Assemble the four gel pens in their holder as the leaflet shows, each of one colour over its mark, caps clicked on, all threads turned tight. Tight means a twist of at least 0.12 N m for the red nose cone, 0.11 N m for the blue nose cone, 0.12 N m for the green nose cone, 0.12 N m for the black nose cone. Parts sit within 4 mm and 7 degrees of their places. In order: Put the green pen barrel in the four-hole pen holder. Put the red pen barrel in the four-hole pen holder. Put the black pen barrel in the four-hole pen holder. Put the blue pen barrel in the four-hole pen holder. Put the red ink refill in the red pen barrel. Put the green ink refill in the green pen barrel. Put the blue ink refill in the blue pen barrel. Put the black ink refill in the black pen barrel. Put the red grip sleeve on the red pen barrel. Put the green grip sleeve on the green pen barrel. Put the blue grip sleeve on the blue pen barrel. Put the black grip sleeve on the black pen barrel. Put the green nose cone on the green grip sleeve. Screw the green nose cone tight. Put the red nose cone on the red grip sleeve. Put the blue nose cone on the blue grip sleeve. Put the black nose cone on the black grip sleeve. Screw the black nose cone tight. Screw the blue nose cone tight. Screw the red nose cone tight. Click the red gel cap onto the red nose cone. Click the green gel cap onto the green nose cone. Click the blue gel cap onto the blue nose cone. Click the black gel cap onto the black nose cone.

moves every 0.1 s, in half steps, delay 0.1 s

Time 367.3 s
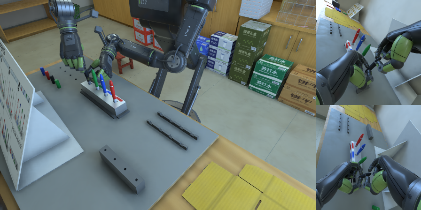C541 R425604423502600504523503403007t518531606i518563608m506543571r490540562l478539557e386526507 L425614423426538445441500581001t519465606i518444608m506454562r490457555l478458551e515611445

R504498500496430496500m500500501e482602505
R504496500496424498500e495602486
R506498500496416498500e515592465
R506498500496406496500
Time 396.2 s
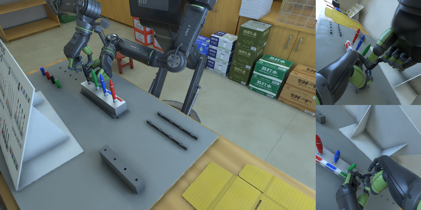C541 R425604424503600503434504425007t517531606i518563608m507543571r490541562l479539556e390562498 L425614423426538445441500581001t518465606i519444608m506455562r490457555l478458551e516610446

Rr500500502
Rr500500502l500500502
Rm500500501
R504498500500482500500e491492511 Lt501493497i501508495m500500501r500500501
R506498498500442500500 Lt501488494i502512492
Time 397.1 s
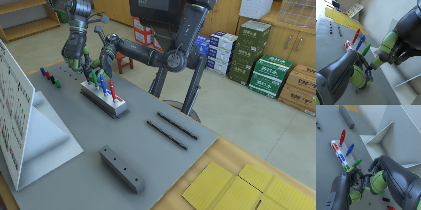C541 R425604423500600505483505402007t517531606i518563608m507543574r490540566l478539559e385560506 L425614423426538445441500580000t518465606i519444608m506455563r490457556l478458551e516610446

R502496498498410494500 Lt503479487i505520485
R502496496498412496500t501500500 Lt503476484i505523482m500500499
R504498498496410494500 Lt504473480i507525478r499500499
R506498500498408494500
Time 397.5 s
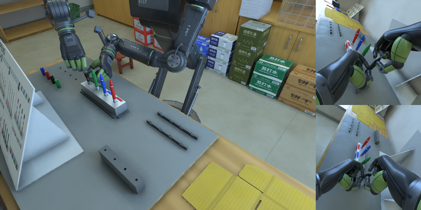C541 R425604423500600504541504409007t517531606i518563608m507543574r490540566l478539559e383558509 L425614423426538445441500580000t518465606i519444608m506455563r490457556l478458551e516610446

R506498500498402496500
R506498500498398496500
R506498500498400496500t499501500e550492424
R506496500498432496500t499500500
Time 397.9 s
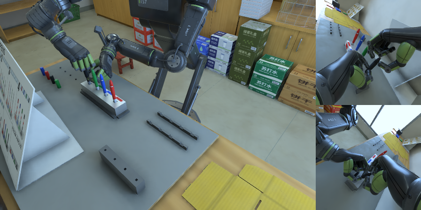C541 R425605423501600503594501465007t518531606i518563608m507543574r490540566l478539559e390562498 L425614423426538445441500580000t518464607i518444608m507455562r489457556l478458551e516610446

R504496500500472498500
hold
R500498502500500502500
R500498502
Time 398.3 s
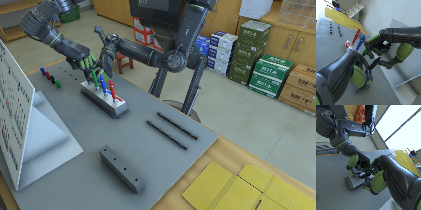C541 R426605422502600503600498495008t517530606i518563608m507543574r490540566l478539559e394560491 L425614423426538445441500580000t518464607i518444608m507455562r489457556l478458551e516610446

hold
hold
R502498502
R502498504498500500500t500504500i500496500
R502498504t500505500i501495500
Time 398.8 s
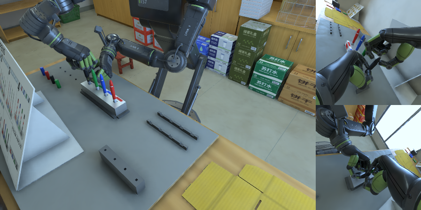C541 R426605423501600503600499495008t517531606i518563608m507543574r490540566l478539559e394560492 L425614423426538445441500581000t518464607i518444608m507455562r489457556l478458551e516610446

R502498502498500500500i501495500
Rt500498500i500495500
Ri500495500
R502498502t501501498i501497498
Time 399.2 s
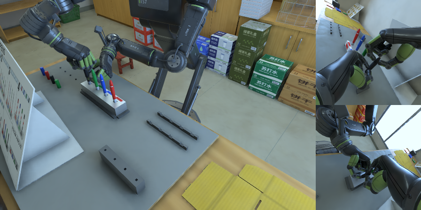C541 R426605423502600502600499495002t517533607i518558608m507543574r490540566l478539559e394560492 L425614423426538445441500581000t518464607i518444608m507455562r489457556l478458551e516610446

Rt502514493i503489492m500500498r500500498l501500498
Rt503524486i505481485m500500497r500500497
Rt504526483i505478481m500500497l501500497
Ri504477481m500500497r500500497
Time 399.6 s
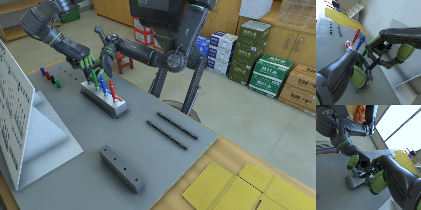C541 R426605423502600502600499495000t518534606i520556607m507543572r491540564l479539558e394560492 L425614423426538445441500581000t518464607i518444608m507455562r489457556l478458551e516610446

Rt504527482i506475480m500500497r499500497l500500498
Rm500500497l500500498
Ri506475479m500500497r500500497l500500498
hold
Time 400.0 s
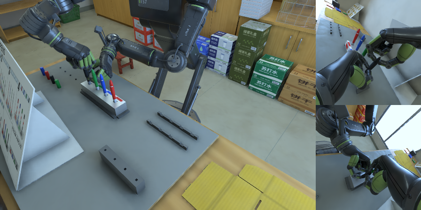C541 R426604423502600502600499495000t518535606i519556608m507543568r490540561l479540555e393560492 L425614423426538445441500581000t518464607i518444608m507455562r489457556l478458551e516610446

Rm500500497r500501497l500501498
hold
hold
Rm500501498r500501498l500501498
hold
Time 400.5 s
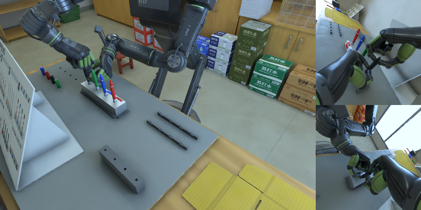C541 R426604423502600502600498495000t518535606i519556608m507543565r490541558l478541553e394560492 L425614423426538445441500581000t518464607i518444608m507455562r489457556l478458551e516610446

hold
R502500500500520500500m500501499r499502499
R502500500500542500500
R500500502500550502500
R500500502502550502500
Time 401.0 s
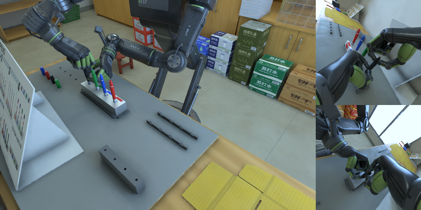C541 R426604423502600502598499480000t518535606i519556608m507545562r490543556l478541551e391561496 L425614423426538445441500581000t518464607i518444608m507455562r489457556l478458551e516610446

R500500500502552502500
R500500500500552502500
R500500500500550502500e479488536
R502500502500548500500
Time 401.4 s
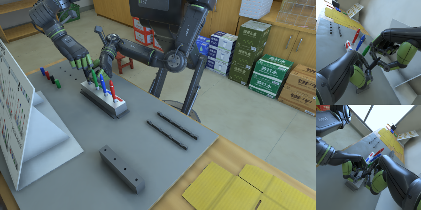C541 R425604423501600502581500442001t518535606i519556608m507545562r489543556l478541551e386561504 L425614423426538445441500581000t518464607i518444608m507455562r489457556l478458551e516610446

R502500502500530500500
hold
hold
R502500500500514502500
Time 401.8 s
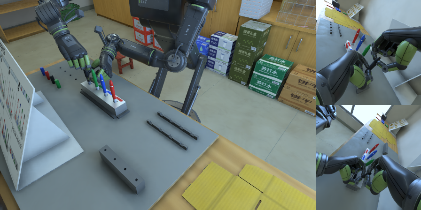C541 R425604423502600501570500428001t518535606i519556608m507545562r489543556l478541551e384560508 L425614423426538445441500581000t518464607i518444608m507455562r489457556l478458551e516610446

R502500500502528502500
R502500502502532502500
R502500500500530500500
R502498500500520500500
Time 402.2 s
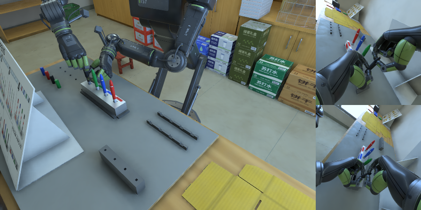C541 R425604423501600502555501417001t518535606i519556608m507545562r489543556l478541551e383559510 L425614423426538445441500580000t518464607i518444608m507455562r489457556l478458551e516610446

hold
hold
hold
R502500500500514502500
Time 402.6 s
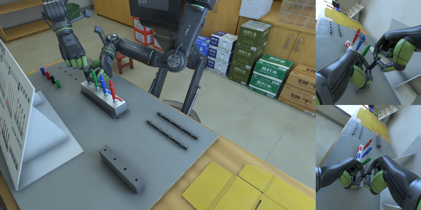C541 R425604423502600501550500413001t518535606i519556608m507545562r489543556l478541551e382558511 L425614422426538445441500580000t518464607i518444608m507455562r489457556l478458551e516610446

R502500502502528502500
R502500502502534502500
R502500502500532502500
R500500500500520500500
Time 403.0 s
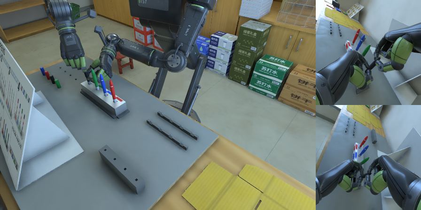C541 R425604423501600502532501405001t518535606i519556608m507545562r489543556l478541551e382557511 L425614423426538445441500580000t518464607i518444608m507455562r489457556l478458551e516610446

hold
hold
hold
Lt502474479i506526478
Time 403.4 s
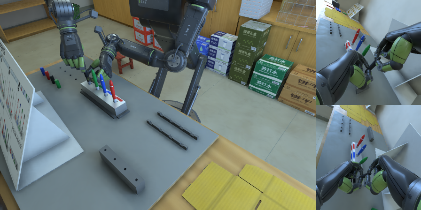C541 R425604423502600502527501404001t518535606i519556608m507545562r489543556l478541551e382557512 L425614422426538445441500581000t518464607i518444608m507455562r489457556l478458551e516610446

R504500502500502502500
R502500502500514502500
R502500502502526502500
R502500500502532500500
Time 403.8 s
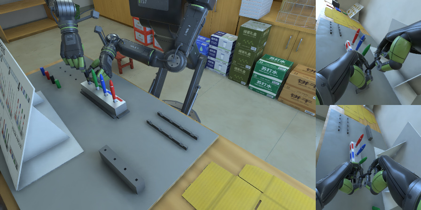C541 R424604423501600501520501402001t518535606i519556608m507545562r489543556l478541551e382557512 L425614423426538445441500581000t518464606i519444609m507455562r489457556l478458551e516610446

R502500500502530500500
R502500500500520502500
hold
Ri506474478
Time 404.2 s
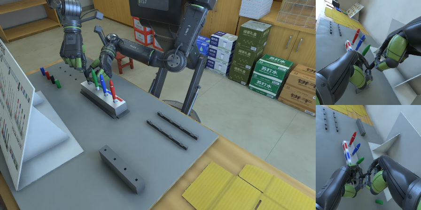C541 R424604423501600501502501400001t517535606i519556608m507545562r489543556l478541551e382557511 L425614423426538445441500581000t518463606i519443609m507455562r489457556l478458551e516610446

hold
R504500500502502500500
R504500502502514500500
R502500502502526500500e503492490
R502500502502530502500
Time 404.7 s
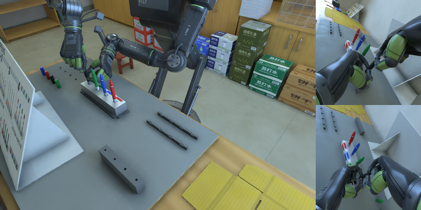C541 R424604423501600502497502400001t517535606i519556608m507545562r489543556l478541551e383558510 L425614423426538445441500581000t518463606i519443609m507455562r489457556l478458551e516610446

R502500500500530502500
R504500500500520502500
hold
hold
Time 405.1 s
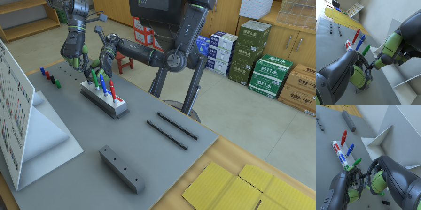C541 R425604423501600501478502403000t517535606i519556609m507545562r489543556l478541551e384557508 L425614423426538445441500581000t518463606i519443609m507455562r489457556l478458551e516610446

hold
Rt502514492i503485490
Rt499500500i500499500
Rt500498500i500502500
Rt500496500i500505500
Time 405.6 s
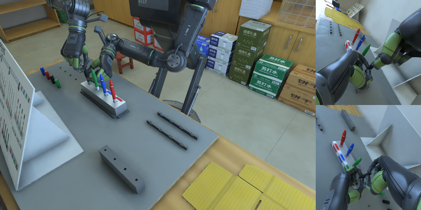C541 R425604423501600501477502403001t517535606i519556609m507545562r489543556l478541551e384557507 L425614423426538445441500581000t518463606i519443609m507455562r489457556l478458551e516610446

Rt500494501i499507500m500499503r500499502l500499501
Rt501495500i499506499m500499506r501496504l501497503
Rt500499500i499502499r500499505l501498505
Rt501502499m500500506r500499503
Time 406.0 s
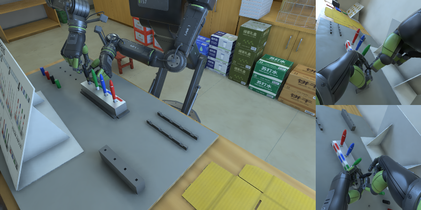C541 R425604423501600502478502403010t517528607i518564608m507544567r490541559l478539553e384557507 L425614423426538445441500581000t518463606i519443609m507455562r489457556l478458551e516610446

Rt500502500m499500506r500501504
Rr500501503l500500502
Rr500501503
Rm500500501r500500502l500500502
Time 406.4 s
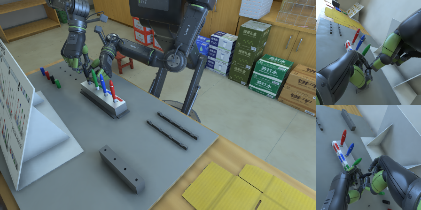C541 R425604423501600502478502403008t517530607i518563608m506544573r490542563l478539557e384557507 L425614423425538445441500581000t518463606i519443609m507455562r489457556l478458551e516610446

Rm500500501
Rr500499501l501500502
Rr500499501
R502498500500478498500 Lt503475481i506527477
R504498500500440498500r500499501
R504498502498416498500e486486529
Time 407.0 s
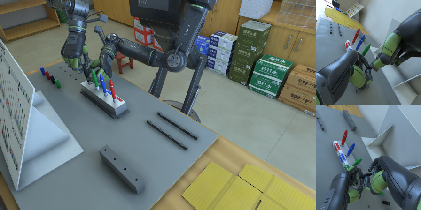C541 R425604423501600502484502401008t517531607i518563608m506543574r490541565l479539559e383557508 L425614423425538445441500581000t518463606i519443609m507455562r489457556l478458551e516610446

R504496500496412498500
R504496498496414496500
R504498496496416496500
R504498498496414498500
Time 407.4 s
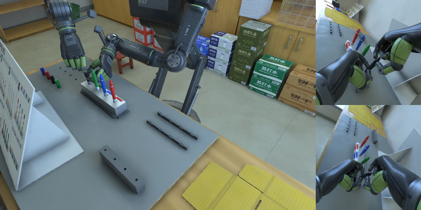C541 R425604423501600502544501410008t517530607i518563608m506543574r490540566l479539559e382556511 L425613423426538445441500581000t518463606i519443609m507455562r489457556l478458551e516610446

R506496500496432498500
R506496500498466498500
R504498502500490500500
hold
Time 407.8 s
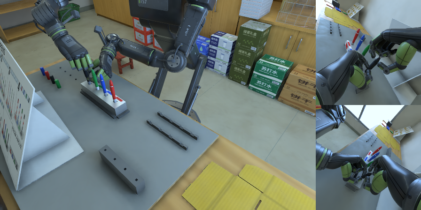C541 R425604423502600501579499439008t517530607i518563608m506543574r490540566l479539559e385559506 L425613423425538445441500581000t518463606i519443609m507455562r489457556l478458551e516610446

hold
R502498500
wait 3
Rt500505500i500495500
hold
